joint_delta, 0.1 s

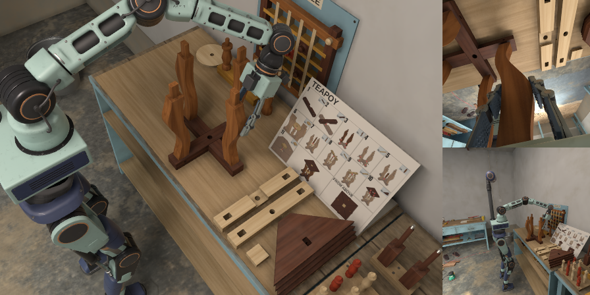R joints -4 71 -54 60 -145 -91 -41, 511 -220 250, -46 -1 -89, 0 -100 1, 55. Torso joints 439. Base. Camera -40 -829 1247, 37 46 -81, 79 -61 1

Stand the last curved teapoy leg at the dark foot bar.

R500500501503501502499491 B500500500
